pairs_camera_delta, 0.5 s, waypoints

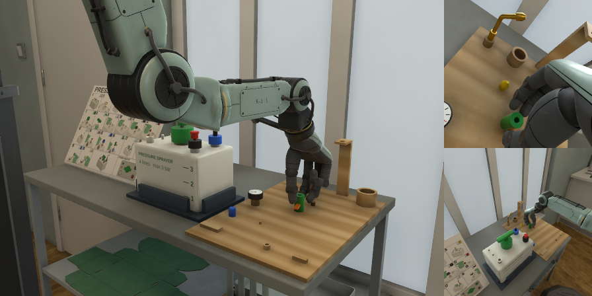R 187 112 923, -12 98 13, 72 0 69, 34, tips 19 30 149, 31 82 150, 8 83 150, -13 49 79. Base. Camera 385, -1 -97 -24

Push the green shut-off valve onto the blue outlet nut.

position x=+0 y=+0 z=+0 grip=-18 thumb thumb_x=+0 thumb_y=+9 thumb_z=+0 index index_x=+0 index_y=-11 index_z=+0 middle middle_x=+0 middle_y=-10 middle_z=+0 ring ring_x=+0 ring_y=+0 ring_z=+0 | base forward=+0 left=+0 turn_left=+0.0
